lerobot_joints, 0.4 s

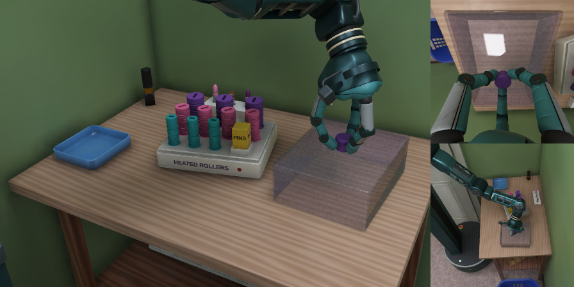R joints 26 41 38 -39 -90 -73, 486 -271 892, 0 0 -100, 62 78 0, 19, tips 0 -16 152, 16 9 152, -15 9 152. Torso joints 810. Camera -260 -420 1309, 77 41 -49, 44 -89 -5
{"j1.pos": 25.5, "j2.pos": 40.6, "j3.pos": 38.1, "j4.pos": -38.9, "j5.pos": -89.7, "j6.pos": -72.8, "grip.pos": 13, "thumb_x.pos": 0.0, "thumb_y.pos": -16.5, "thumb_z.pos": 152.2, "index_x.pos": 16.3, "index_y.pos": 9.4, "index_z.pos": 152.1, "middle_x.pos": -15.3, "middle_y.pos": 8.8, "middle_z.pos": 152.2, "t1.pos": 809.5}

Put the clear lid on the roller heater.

{"j1.pos": 25.3, "j2.pos": 37.1, "j3.pos": 60.2, "j4.pos": -40.4, "j5.pos": -103.7, "j6.pos": -84.9, "grip.pos": 3, "thumb_x.pos": 0.0, "thumb_y.pos": -3.7, "thumb_z.pos": 146.4, "index_x.pos": 0.7, "index_y.pos": -0.4, "index_z.pos": 143.4, "middle_x.pos": 0.0, "middle_y.pos": -0.8, "middle_z.pos": 143.5, "t1.pos": 809.6}
